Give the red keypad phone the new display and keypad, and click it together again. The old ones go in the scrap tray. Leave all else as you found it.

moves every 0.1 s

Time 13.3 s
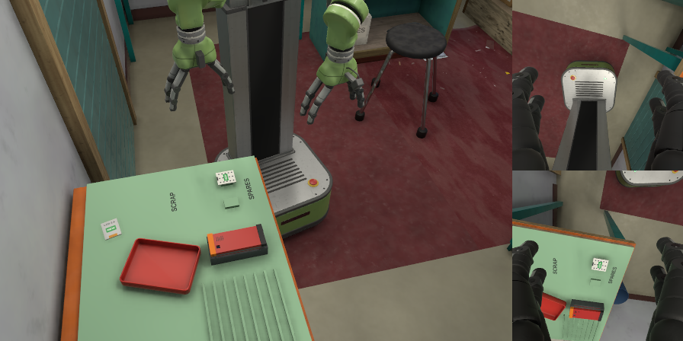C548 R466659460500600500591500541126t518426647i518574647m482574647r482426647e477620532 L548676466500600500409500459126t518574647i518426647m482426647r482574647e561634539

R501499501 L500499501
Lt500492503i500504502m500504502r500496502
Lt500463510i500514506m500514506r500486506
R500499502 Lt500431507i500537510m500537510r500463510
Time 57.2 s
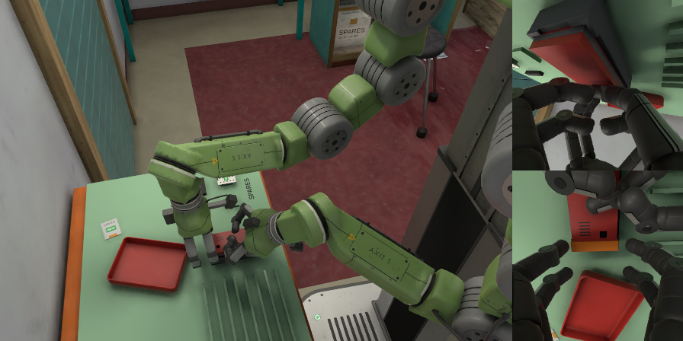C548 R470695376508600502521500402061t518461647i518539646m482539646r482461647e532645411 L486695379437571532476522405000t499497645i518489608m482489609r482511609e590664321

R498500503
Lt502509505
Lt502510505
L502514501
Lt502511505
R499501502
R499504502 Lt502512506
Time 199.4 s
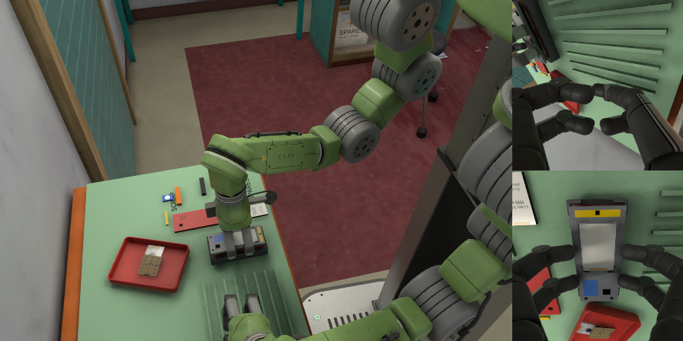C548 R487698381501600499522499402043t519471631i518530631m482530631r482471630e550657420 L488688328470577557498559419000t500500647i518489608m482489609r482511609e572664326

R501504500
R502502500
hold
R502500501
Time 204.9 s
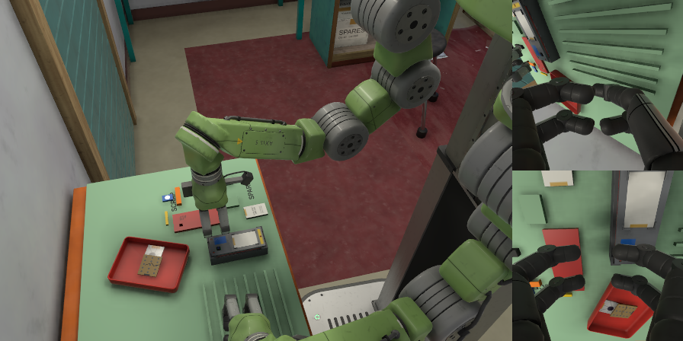C548 R472694392499600499522499402029t519477630i518522631m482522631r482478630e543654419 L488688328470577557498559419000t500500647i518489608m482489609r482511609e572664326

R458499532500500503500t500507498i500493497m500493497r500507497
R459499532499500503500t499500500i500498500m500498500r500502500
R459499532500500503500t500498500i500498500m500498500r500502500
R459500532500500503500t500505497i500489495m500489495r500511495
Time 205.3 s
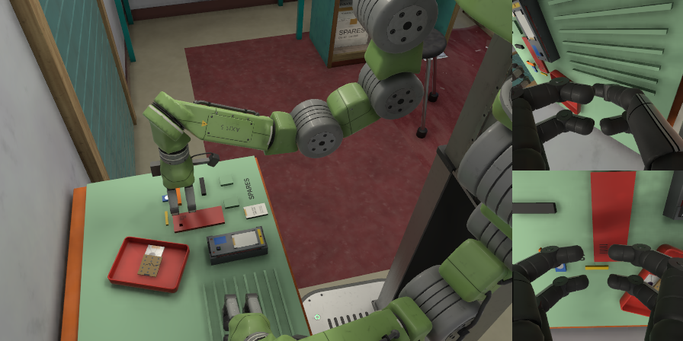C548 R454694406496600498522499402023t518479630i518518630m482518630r482482630e531653420 L488688328470577557498559419000t500500647i518489608m482489609r482511609e572664326

R459502531500501504500t500501501i500501501m500501501r500499501
R462506529500501504500t500501502
R475514520t500498502
R488520510i500503501m500503501
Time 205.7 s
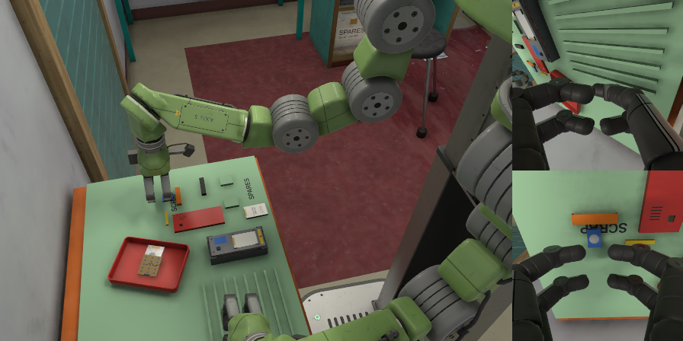C548 R440698417493600498521499402021t519481631i518519631m482518631r482482630e520652423 L488688328470577557498559419000t500500647i518489608m482489609r482511609e572664326

R496514503
hold
hold
hold
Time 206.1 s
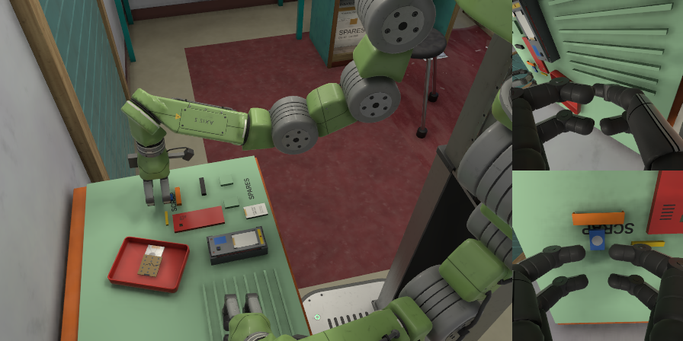C548 R439701417492600498521500402022t519481630i518519631m482519631r482481631e520653423 L488688328470577557498559419000t500500647i518489608m482489609r482511609e572664326

R501507500500499501500
R501514500
R501513500
R501509500
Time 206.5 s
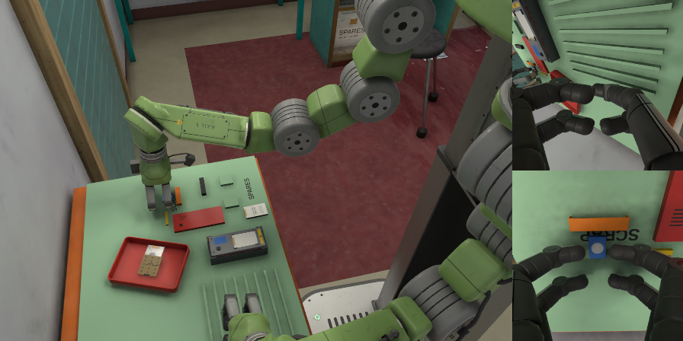C548 R439705417492600498522500402022t519481630i518519631m482519631r482481631e521655423 L488688328470577557498559419000t500500647i518489608m482489609r482511609e572664326

hold
hold
hold
Rt500506500i500495500m500495500r500505500
hold
